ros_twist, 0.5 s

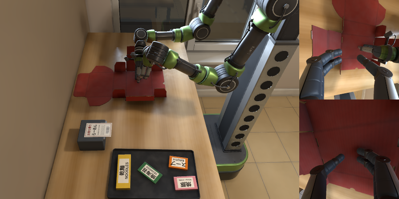R 555 -20 29, 6 32 -94, -1 -95 -32, 30, tips 0 -20 146, 12 27 149, -12 26 148. L 538 106 186, 25 -24 -94, -1 -97 24, 36, tips 0 28 145, 12 -25 146, -12 -25 146. Base. Camera 575 1018 928, -6 -69 -72, -100 5 3

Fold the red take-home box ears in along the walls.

right_twist: {linear: {x: 0.093, y: -0.081, z: 0.143}, angular: {x: -0.36, y: 0.12, z: 0.02}}
right_gripper: {position: 0.028}
right_thumb: {thumb_x: 0.000, thumb_y: 0.000, thumb_z: 0.000}
right_index: {index_x: 0.000, index_y: -0.040, index_z: -0.006}
right_middle: {middle_x: 0.000, middle_y: -0.074, middle_z: -0.001}
left_twist: {linear: {x: -0.148, y: 0.014, z: -0.087}, angular: {x: 0.39, y: -0.48, z: 0.06}}
left_gripper: {position: 0.015}
left_thumb: {thumb_x: 0.000, thumb_y: -0.020, thumb_z: -0.005}
left_index: {index_x: 0.000, index_y: 0.007, index_z: -0.002}
left_middle: {middle_x: 0.000, middle_y: 0.010, middle_z: -0.002}
cmd_vel: {linear: {x: 0.000, y: 0.000}, angular: {z: 0.000}}
